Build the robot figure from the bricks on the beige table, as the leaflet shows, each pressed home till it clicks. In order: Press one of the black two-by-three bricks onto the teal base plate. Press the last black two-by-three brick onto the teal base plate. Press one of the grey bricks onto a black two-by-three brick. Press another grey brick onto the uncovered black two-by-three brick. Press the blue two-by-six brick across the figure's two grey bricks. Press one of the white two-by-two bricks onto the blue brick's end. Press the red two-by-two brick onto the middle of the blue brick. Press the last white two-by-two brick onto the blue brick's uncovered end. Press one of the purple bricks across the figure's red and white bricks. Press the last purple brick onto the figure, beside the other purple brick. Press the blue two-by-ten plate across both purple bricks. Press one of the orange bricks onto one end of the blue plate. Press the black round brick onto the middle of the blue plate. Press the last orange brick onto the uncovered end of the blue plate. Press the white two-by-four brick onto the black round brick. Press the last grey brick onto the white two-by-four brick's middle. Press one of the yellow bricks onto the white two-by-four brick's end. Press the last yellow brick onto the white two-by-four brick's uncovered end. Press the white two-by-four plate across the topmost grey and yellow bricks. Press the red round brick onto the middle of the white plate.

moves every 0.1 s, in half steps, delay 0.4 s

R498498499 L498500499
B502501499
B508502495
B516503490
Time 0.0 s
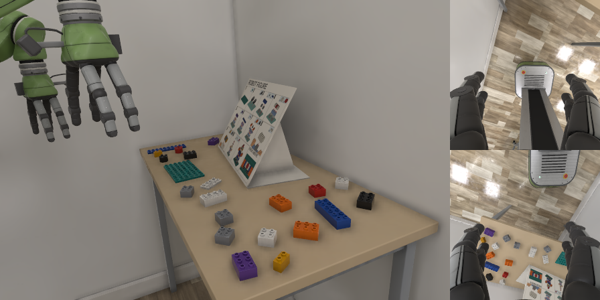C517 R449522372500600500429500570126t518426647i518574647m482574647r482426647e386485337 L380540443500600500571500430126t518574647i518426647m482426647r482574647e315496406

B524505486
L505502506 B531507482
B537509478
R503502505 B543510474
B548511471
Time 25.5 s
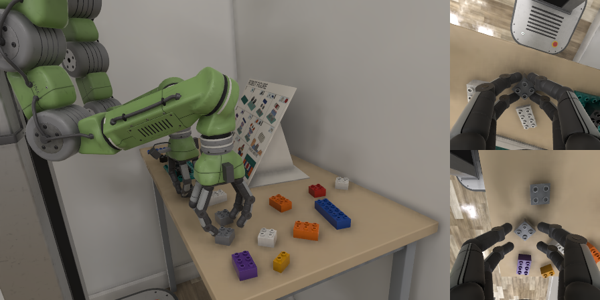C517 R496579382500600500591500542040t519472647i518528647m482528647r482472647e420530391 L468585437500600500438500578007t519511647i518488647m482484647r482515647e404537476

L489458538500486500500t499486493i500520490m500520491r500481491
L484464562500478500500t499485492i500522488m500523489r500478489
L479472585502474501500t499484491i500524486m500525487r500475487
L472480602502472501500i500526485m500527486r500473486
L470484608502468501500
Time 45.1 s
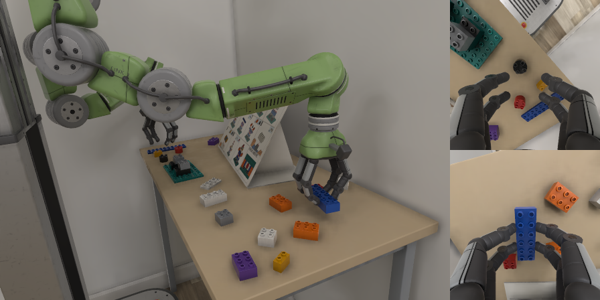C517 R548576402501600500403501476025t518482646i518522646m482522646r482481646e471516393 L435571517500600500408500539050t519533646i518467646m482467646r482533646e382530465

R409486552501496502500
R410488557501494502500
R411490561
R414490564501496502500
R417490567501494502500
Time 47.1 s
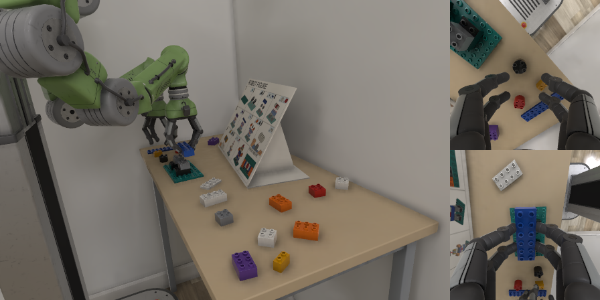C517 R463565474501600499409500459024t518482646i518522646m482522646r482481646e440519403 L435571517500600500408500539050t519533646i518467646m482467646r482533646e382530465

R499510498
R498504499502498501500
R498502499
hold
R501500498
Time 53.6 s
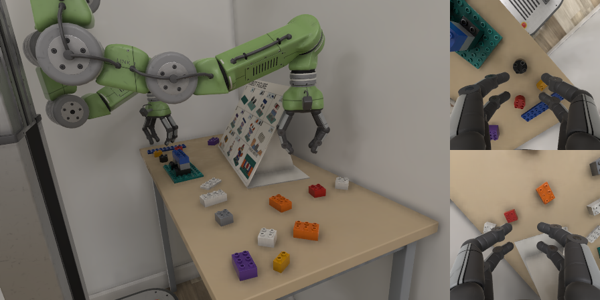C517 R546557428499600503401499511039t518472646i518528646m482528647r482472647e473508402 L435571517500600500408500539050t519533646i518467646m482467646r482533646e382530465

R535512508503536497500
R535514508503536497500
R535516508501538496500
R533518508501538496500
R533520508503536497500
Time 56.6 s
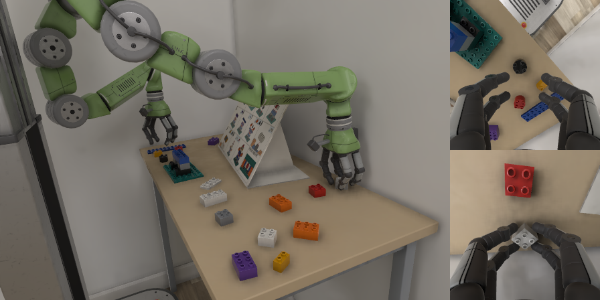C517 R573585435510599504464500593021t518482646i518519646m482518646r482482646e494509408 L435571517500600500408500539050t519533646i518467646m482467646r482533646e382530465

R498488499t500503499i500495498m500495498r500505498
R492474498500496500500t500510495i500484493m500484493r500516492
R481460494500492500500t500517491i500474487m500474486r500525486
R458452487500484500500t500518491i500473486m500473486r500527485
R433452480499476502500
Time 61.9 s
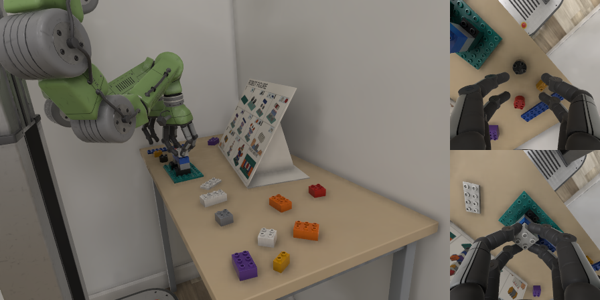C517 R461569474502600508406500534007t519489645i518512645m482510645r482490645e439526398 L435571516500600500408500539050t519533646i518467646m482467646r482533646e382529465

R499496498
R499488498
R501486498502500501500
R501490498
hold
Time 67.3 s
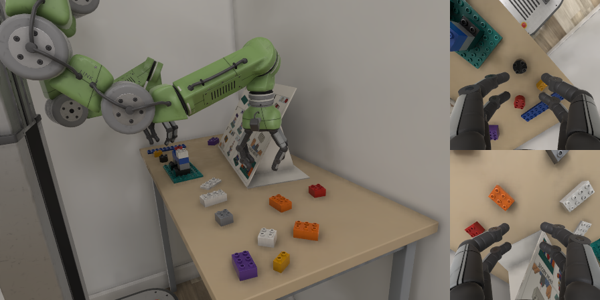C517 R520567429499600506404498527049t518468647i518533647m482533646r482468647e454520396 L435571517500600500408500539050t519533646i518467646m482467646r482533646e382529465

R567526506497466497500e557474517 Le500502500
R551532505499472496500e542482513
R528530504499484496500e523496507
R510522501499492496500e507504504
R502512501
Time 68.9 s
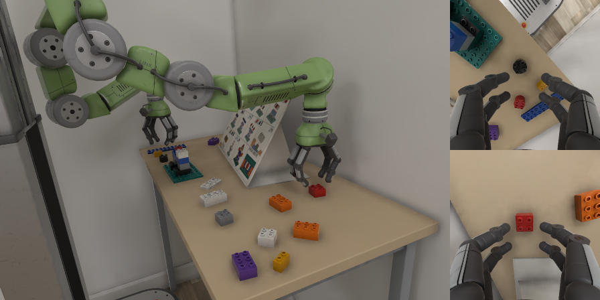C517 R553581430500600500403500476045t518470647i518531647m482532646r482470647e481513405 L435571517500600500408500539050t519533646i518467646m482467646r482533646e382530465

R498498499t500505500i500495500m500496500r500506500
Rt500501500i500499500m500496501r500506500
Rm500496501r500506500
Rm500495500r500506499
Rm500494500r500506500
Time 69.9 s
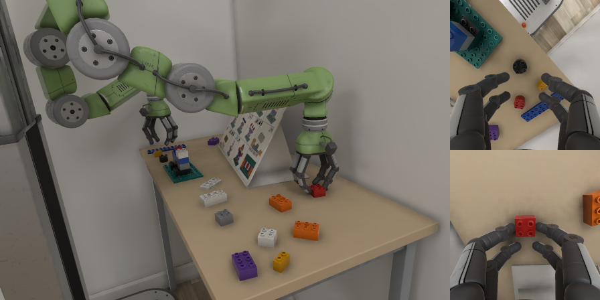C517 R553585431500600500403500476030t518478647i518524647m482520647r482485646e481514405 L435571517500600500408500539050t519533646i518467646m482467646r482533646e382530465

Rm500494500
Rm500494500
Rt500508497i500489496m500490495r500511494
Rt500521492i500470487m500473483r500529482
Rt500532483i500455474m500460468r500542466
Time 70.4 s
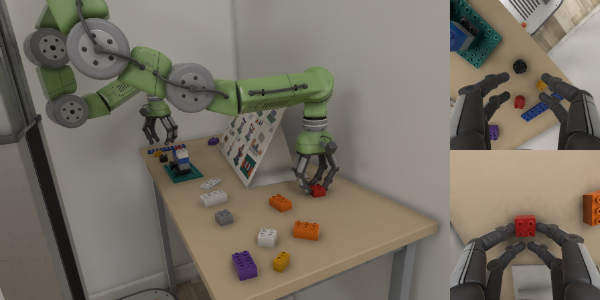C517 R553585431500600500403500476030t518478647i518524647m482511647r482494647e481514405 L435571517500600500408500539050t519533646i518467646m482467646r482533646e382530465

Rt500534481i500453471m500457465r500544462
Rt500534481
hold
R498494499
R498490499
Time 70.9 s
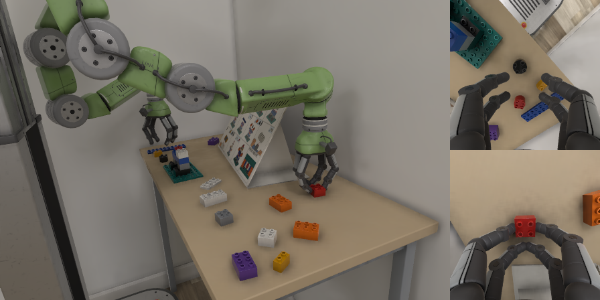C517 R553585431500600500403500476025t518480646i518521646m482506646r482497646e481514405 L435571517500600500408500539050t519533646i518467646m482467646r482533646e382530465

R490478497
R476466495500498500500
R450460491500494500500
R424460488500490500500
R408460487500490500500
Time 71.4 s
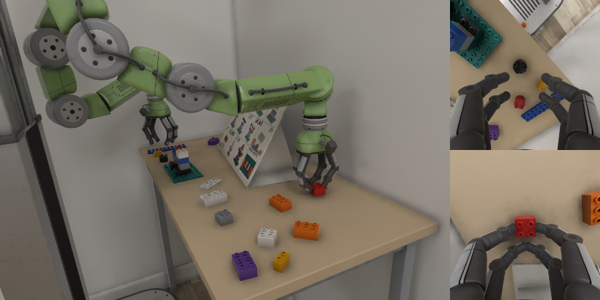C517 R553584431500600500403500476025t518481646i518522646m482506646r482497646e481514405 L435571517500600500408500539050t519533646i518467646m482467646r482533646e382530465

R405460488499490502500
R407466495499492504500
R413472503499492504500
R418478515499492502500
R421482528499492502500
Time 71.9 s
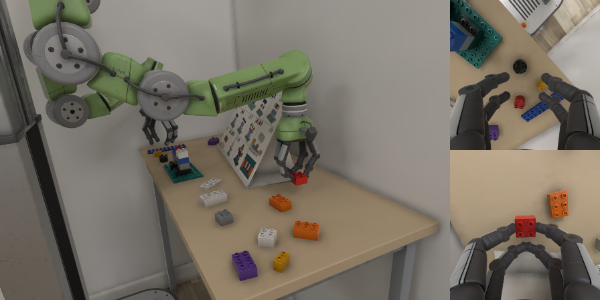C517 R538574428501600500405501470025t518481646i518522646m482506646r482497646e465517400 L435571517500600500408500539050t519533646i518467646m482467646r482533646e382530465

R424486544499490502500
R426490559499490502500
R425492569
R424492573
R422490573
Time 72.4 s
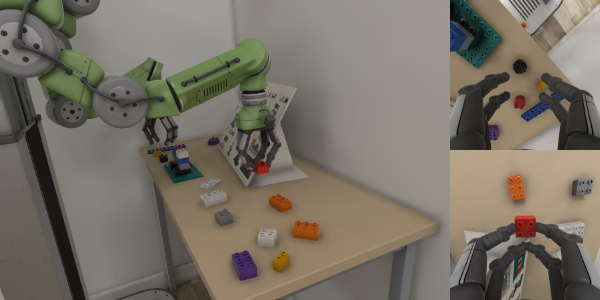C517 R515566431501600500407501463025t518481646i518522646m482506646r482497646e447517395 L435571517500600500408500539050t519533646i518467646m482467646r482533646e382530465

R421486575
R421484575
R422482573
R421482570e501490525
R422482573e501490532
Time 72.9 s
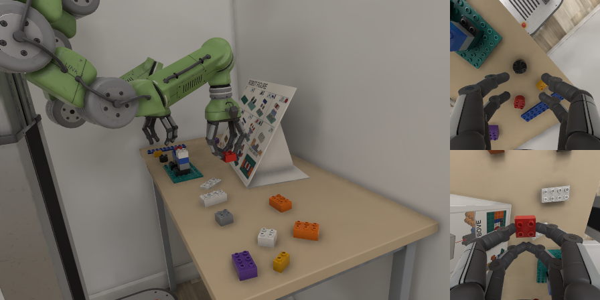C517 R495564449501600499409501459025t518481646i518522646m482506646r482497646e442517395 L435571517500600500408500539050t519533646i518467646m482467646r482533646e382530465

R422486571e501496538
R426492567e498500541
R435502558e497500537
R446510547
R460522536
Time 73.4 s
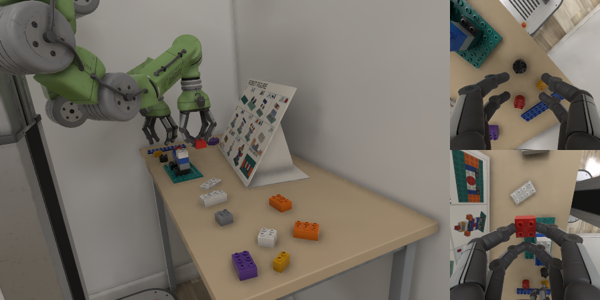C517 R475559467501600499409501459025t518481646i518522646m482506646r482497646e442516402 L435571517500600500408500539050t519533646i518467646m482467646r482533646e382530465

R472532525
R486532512
R494526505
R498518499
R499510498
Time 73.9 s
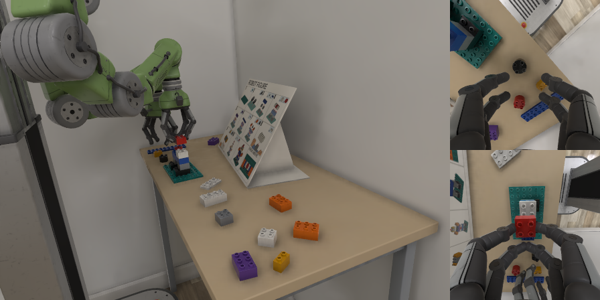C517 R458560483501600499409501459025t518481646i518522646m482506646r482497646e441516411 L435571517500600500408500539050t519533646i518467646m482467646r482533646e382530465

hold
hold
R500500500
hold
hold
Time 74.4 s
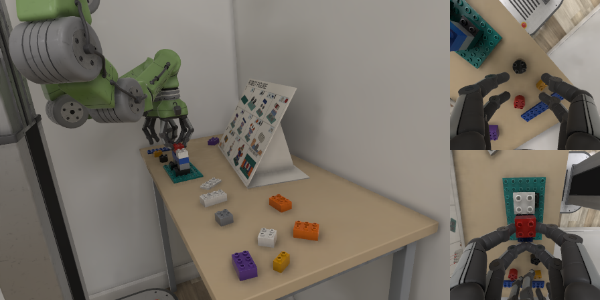C517 R455567486500600500409500459025t518481646i518522646m482506646r482497646e441519412 L435572517500600500408500539050t519533646i518467646m482467646r482533646e382530465

hold
hold
hold
R499500496
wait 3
R503500497500502500500
R504500493
R502502492500502500500
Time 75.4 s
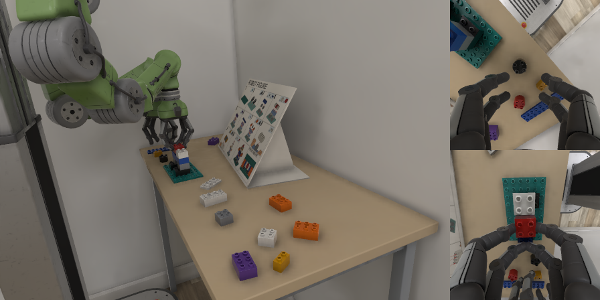C517 R455567486500600500409500459025t518481646i518522646m482506646r482497646e441520411 L435571517500600500408500539050t519533646i518467646m482467646r482533646e382530465

R501502496
R501504498
R499506498
R499510498
R499514498
R499520498
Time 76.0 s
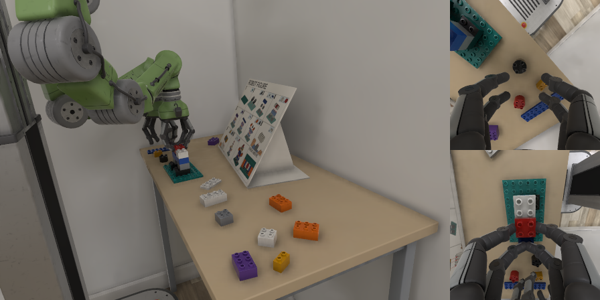C517 R456568485500600500408500460025t518481646i518522646m482506646r482497646e441520411 L435571517500600500408500539050t519533646i518467646m482467646r482533646e382530465

R499522496
R499518496
hold
hold
R499508496t500518493i500473490m500475486r500525485
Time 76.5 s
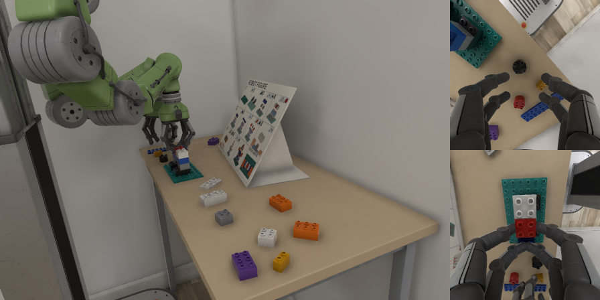C517 R456570485501600500408501460024t518481645i518522646m482506646r482497646e441521411 L435571517500600500408500539050t519533646i518467646m482467646r482533646e382530465

R499500496t500499500i500499500m500499500r500501500
R499500498i500501500m500501500r500499500
R499500498t500499500i500501500m500501500
Rt500499500i500501500m500501500r500498500
R499498498t500498500i500502500m500501500r500498500
R501492498t500491500i500509500m500512500r500488500
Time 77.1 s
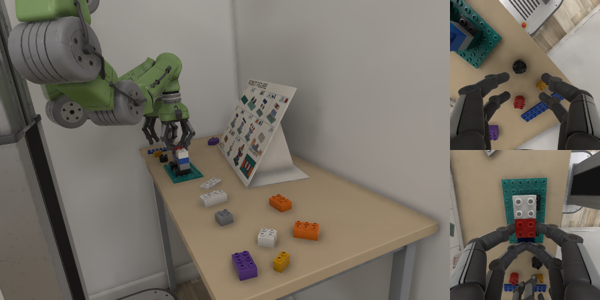C517 R456570485501600500408500460026t518480646i518522646m482507646r482496647e441521411 L435572517500600500408500539050t519533646i518467646m482467646r482533646e382530465

R501482498t500484500i500514500m500522500r500477500
R501468496500504500500t500487500i500511500m500521500r500475500
R503460489500508500500t500495500i500505500
R512464472500514500500t500501501i500500501
R524474455500520500500t500504501i500497501m500503500
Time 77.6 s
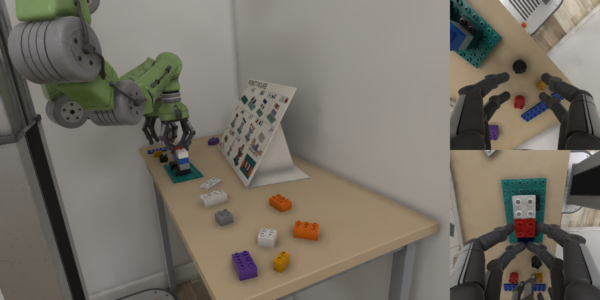C517 R456569485500600500408500460035t518475646i518526646m482511647r482492647e441520411 L435571517500600500408500539050t519533646i518467646m482467646r482533646e382530465

R535488433500526500500i500497500
R543498419498532499500
R547506412498534499500
R548510410498536499500
R548512410498536499500
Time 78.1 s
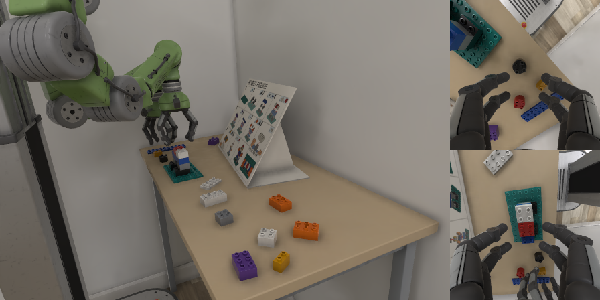C517 R459560479500600501405500470054t518465647i518536647m482532647r482467647e441518407 L435572517500600500408500539050t519533646i518467646m482467646r482533646e382530465

R548514410498534499500
R547516414498534499500
R545520420498534499500
R537528432498530499500
R526534447498524499500
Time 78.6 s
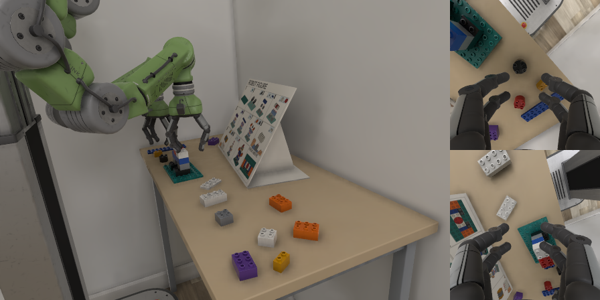C517 R472561456500600501400500502050t518467647i518533646m482533647r482467647e437520390 L435571517500600500408500539050t519533646i518467646m482467646r482533646e382530465

R515532469498514499500
R508524488498506499500
R501514496
hold
hold
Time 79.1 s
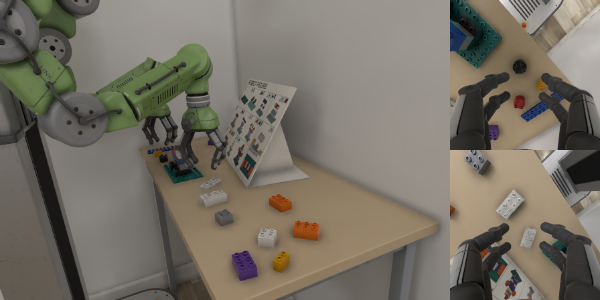C517 R483568437500600501405499530050t518467647i518533646m482533647r482467647e430522383 L435571517500600500408500539050t519533646i518467646m482467646r482533646e382530465

hold
R500500500 B498503500
B492513500
B484525500
B477537500
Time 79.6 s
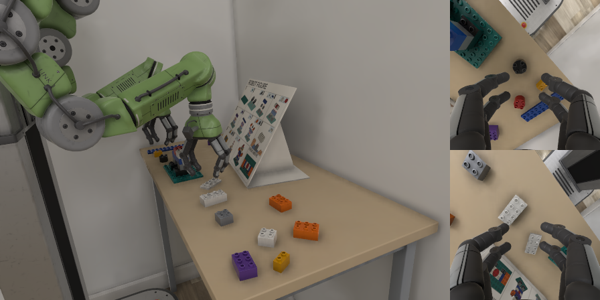C517 R484571435500600500405500532050t518467647i518533646m482533647r482467647e429524382 L435571517500600500408500539050t519533646i518467646m482467646r482533646e382530465

B472545500
B470548500
B471546500
B475540499
B481530499
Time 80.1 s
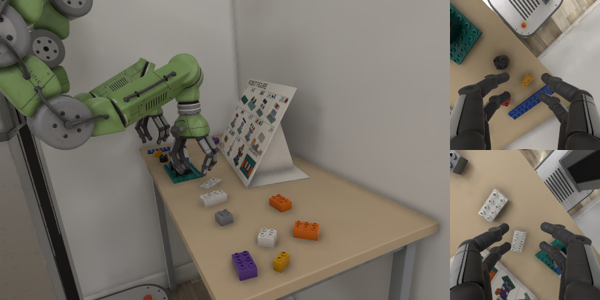C517 R475572441499600500405499532050t518467647i518533646m482533647r482467647e420524389 L426571523500600501408499539050t519533646i518467646m482467646r482533646e373530471

B489517500
hold
hold
hold
hold
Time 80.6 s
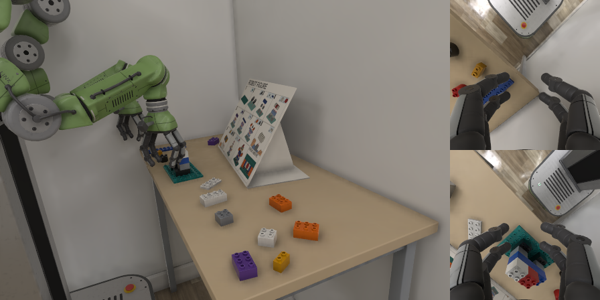C517 R451571457500600499405501532050t518467647i518533646m482533647r482467647e398524404 L402572539501600500408501539050t519533646i518467646m482467646r482533646e350530487

hold
hold
hold
hold
hold
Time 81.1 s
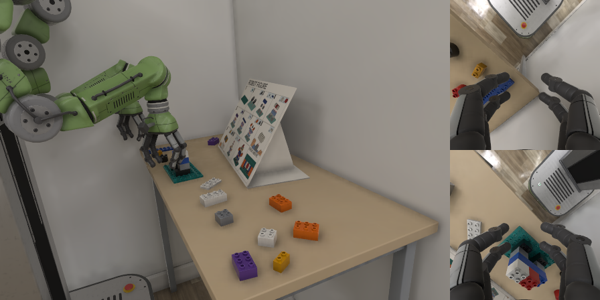C517 R451572457500600500405500532050t518467647i518533646m482533647r482467647e396524405 L402571539500600500408500539050t519533646i518467646m482467646r482533646e349530488

R511500491
R523500480
R542500465
R561498451
R574498441
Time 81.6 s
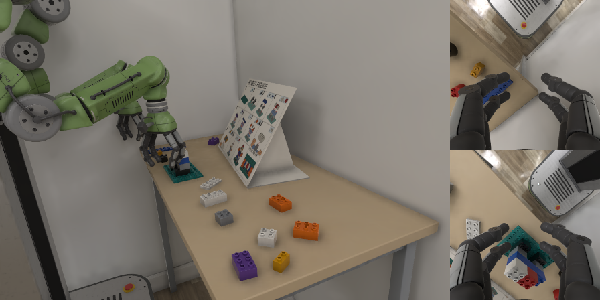C517 R451571457500600500405500532050t518467647i518533646m482533647r482467647e396524405 L402571539500600500408500539050t519533646i518467646m482467646r482533646e349530488

R580500434
R581500432
R578500429
R576500427
R575498424
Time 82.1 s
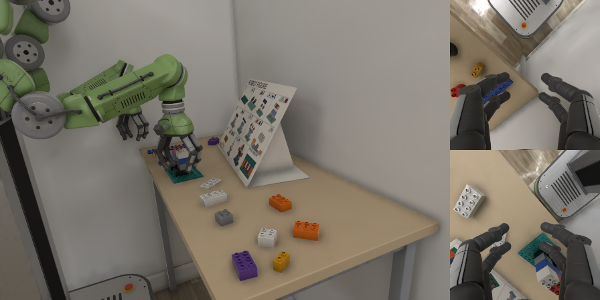C517 R466571445499600500405499532050t518467647i518533646m482533647r482467647e399523409 L402571540500600500408500539050t519533646i518467646m482467646r482533646e349530488

R571498423
R568500420
R566500418
R563498416
R557498413
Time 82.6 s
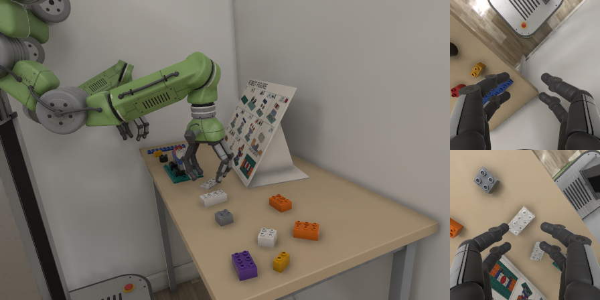C517 R486572427499600501405499532050t518467647i518533646m482533647r482467647e412522413 L402571540500600500408500539050t519533646i518467646m482467646r482533646e349530488

R556500410
R554502412
R550506417
R542516431
R533524447
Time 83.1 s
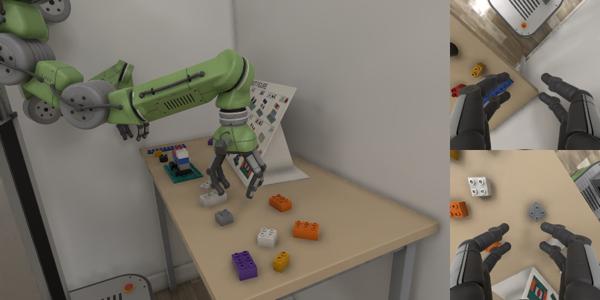C517 R505572402499600500405499532050t518467647i518533646m482533647r482467647e428520410 L402571539500600500408500539050t519533646i518467646m482467646r482533646e349530488

R517524470
R506520487
R501512498
hold
hold
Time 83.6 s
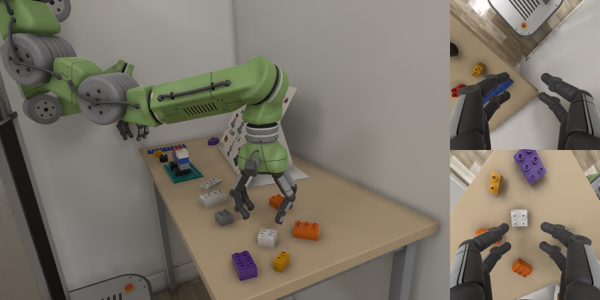C517 R517576383499600500405499532050t518467647i518533646m482533647r482467647e442516402 L402571539500600500408500539050t519533646i518467646m482467646r482533646e349530488

hold
hold
hold
R498498501
R497498503
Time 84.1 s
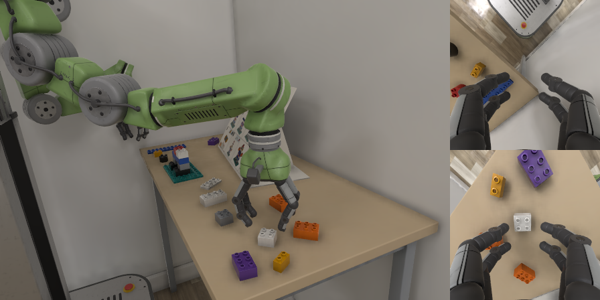C517 R517579383500600500405500532050t518467647i518533646m482533647r482467647e443517402 L402571539500600500408500539050t519533646i518467646m482467646r482533646e349530488

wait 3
R502508499t500506500i500495500m500495500r500505500 L511500503
R505518497 L529498509498500501500
R502526499t500506500i500495500m500495500r500505500 L556498515496500501500
R502526501501500498500t500506500i500495500m500495500r500505500e500506500 L580498520495500503500e559498560
R499516502t500506500i500495500m500495500r500505500 L595496524493500502500
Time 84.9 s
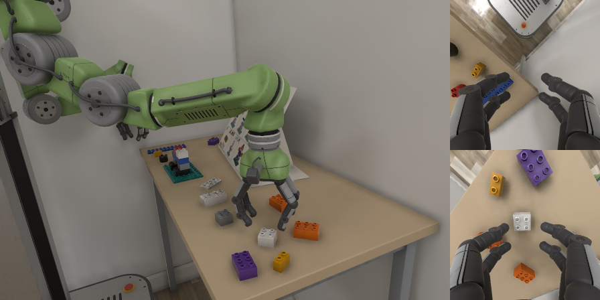C517 R517579383500600500405500532050t518467647i518533646m482533647r482467647e442517402 L402571539500600500408500539050t519533646i518467646m482467646r482533646e349530488

Rt500506500i500495500m500495500r500505500 L599496524494500500500
R496500501t500506500i500495500m500495500r500505500 L601496524494500500500
Rt500503500i500495500m500495500r500505500 L603494525493500502500
Rt500500499i500501500m500495500r500505500 L603494525494500500500
Rm500495500r500505500 L603494527494500500500
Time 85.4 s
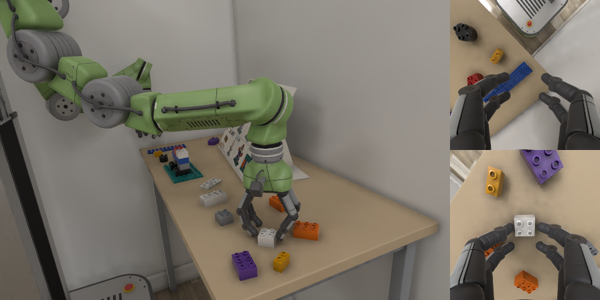C517 R519585383500600500405500532033t518477647i518526646m482526647r482474647e444518402 L419571544498600496408499539050t519533646i518467646m482467646r482533646e362530501

Ri500500499m500495500r500505500 L603494527494500500500
Rm500495500r500505500 L601496524494500500500
Rm500495500r500505500 L599498524494500500500
Ri500500501m500495500r500505500 L595502524494500498500
Rm500495500r500505500 L579512522494500498500
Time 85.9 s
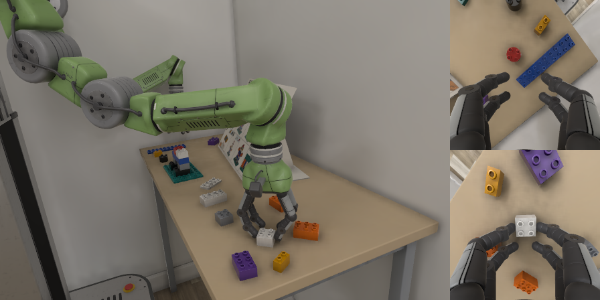C517 R518585383500600500405500532030t518479647i518525647m482519647r482481647e443518402 L448570550495599490408499539050t519533646i518467646m482467646r482533646e388527517

Rm500495500r500505500 L558522515
Ri500500499m500495500r500505500 L533524508
Rm500494500r500505500 L511522503
Rt500506498i500488497m500491496r500509496 L500514500
Rt500520492i500469488m500474484r500526484 L498504501499500498500
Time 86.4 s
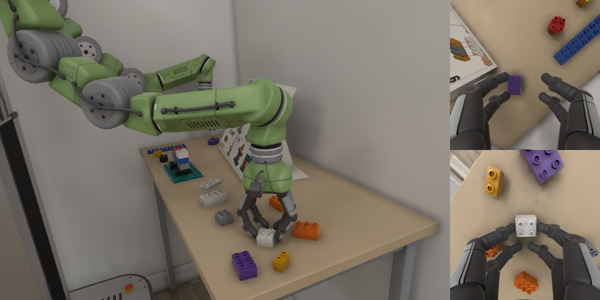C517 R518585383500600500405500532031t518479646i518526647m482511647r482489647e443518402 L474572556492598483408499539050t519533646i518467646m482467647r482533646e412515529

Rt500531484i500455475m500461469r500539469 L498500501
Rt500535481i500453471m500459465r500542465
hold
hold
R498494499
